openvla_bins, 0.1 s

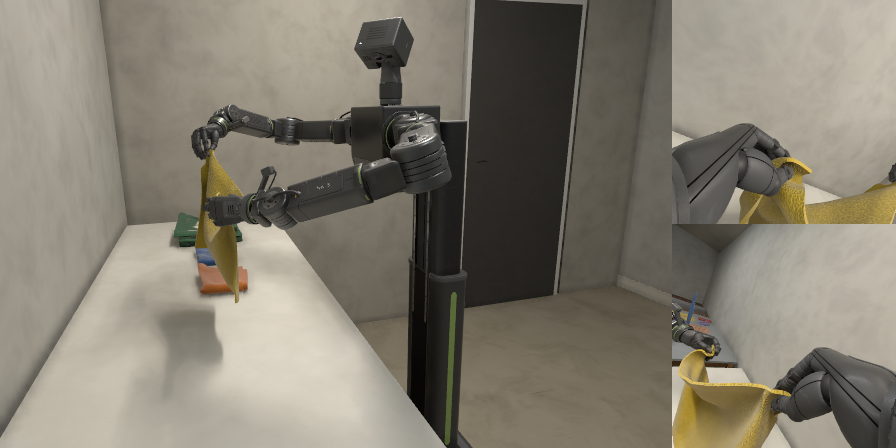R -364 -198 1317, 9 93 -35, -52 -25 -81, 0, tips 12 33 105, 18 44 106, 3 41 106, -11 38 102, -23 40 92. L -269 -49 1067, -38 -9 92, 92 -11 37, 0, tips 14 -42 101, 19 -53 107, 5 -48 106, -10 -41 103, -23 -43 92. Base. Camera 1372, -2 -97 -24

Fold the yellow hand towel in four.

129 119 123 128 130 140 0 128 128 128 128 128 128 128 128 128 128 128 128 128 128 128 128 135 133 127 130 128 0 128 128 128 128 128 128 128 128 128 128 128 128 128 128 128 128 128 128
